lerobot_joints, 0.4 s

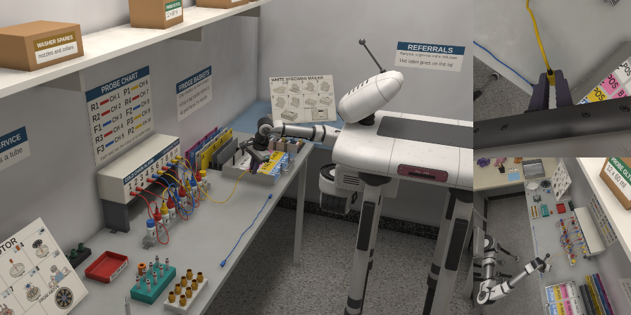R joints 92 100 -76 114 -82 86 -35, 652 -246 997, 24 -4 -97, 83 -51 23, 11. Torso joints 598. Base. Camera 18 1495 1934, 34 -84 -43, -93 -38 0
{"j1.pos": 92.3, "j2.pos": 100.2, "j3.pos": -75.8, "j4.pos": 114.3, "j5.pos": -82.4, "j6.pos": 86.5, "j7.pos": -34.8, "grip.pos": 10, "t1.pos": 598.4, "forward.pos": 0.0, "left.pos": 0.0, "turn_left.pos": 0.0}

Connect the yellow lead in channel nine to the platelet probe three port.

{"j1.pos": 92.8, "j2.pos": 94.0, "j3.pos": -68.2, "j4.pos": 111.5, "j5.pos": -80.9, "j6.pos": 74.5, "j7.pos": -20.4, "grip.pos": 0, "t1.pos": 598.4, "forward.pos": 0.2, "left.pos": 0.0, "turn_left.pos": 0.0}
